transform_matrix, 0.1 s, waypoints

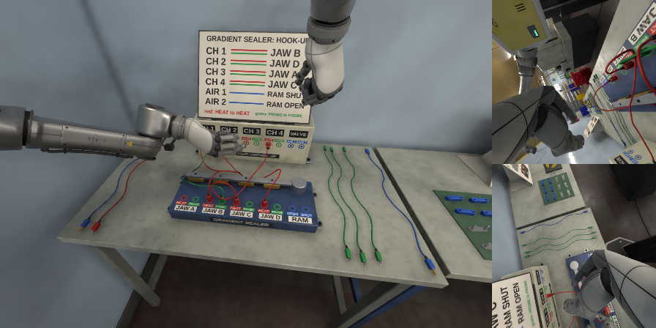R 618 -140 396, 73 25 -63, -48 -47 -74, 15, tips 15 29 134, 16 73 135, 7 47 80, -11 44 71. L 624 24 239, 50 -82 -28, 86 51 3, 15, tips 15 -29 134, 16 -73 136, 7 -47 80, -11 -44 71. Base. Head 0 41. Camera 141 0 584, 75 0 -66, 0 -100 0
right matrix: 0.481 -0.479 0.735 0.618 -0.847 -0.470 0.249 -0.140 0.226 -0.742 -0.631 0.396; gripper: 0.015; thumb: 0.015 0.029 0.134; index: 0.016 0.073 0.135; middle: 0.007 0.047 0.080; ring: -0.011 0.044 0.071
left matrix: -0.123 0.858 0.499 0.624 0.253 0.513 -0.820 0.024 -0.960 0.025 -0.280 0.239; gripper: 0.015; thumb: 0.015 -0.029 0.134; index: 0.016 -0.073 0.136; middle: 0.007 -0.047 0.080; ring: -0.011 -0.044 0.071
base: 0.000 0.000 0.000
head: -0.001 0.721

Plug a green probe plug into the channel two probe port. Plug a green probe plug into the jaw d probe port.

right matrix: 0.409 -0.534 0.740 0.626 -0.905 -0.339 0.255 -0.147 0.115 -0.774 -0.623 0.405; thumb: 0.015 0.028 0.133; middle: 0.007 0.046 0.079; ring: -0.011 0.043 0.071
left matrix: -0.031 0.903 0.428 0.615 0.235 0.422 -0.875 0.029 -0.972 0.073 -0.225 0.243; gripper: 0.014; thumb: 0.015 -0.028 0.134; index: 0.016 -0.073 0.135
